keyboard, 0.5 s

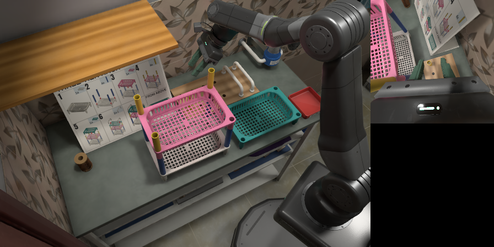R 12 759 739, -57 81 -15, -24 1 97, 41. Camera 1000, -2 83 55, 100 2 0

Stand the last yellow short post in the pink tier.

> a5 f91 s18 q13 j3
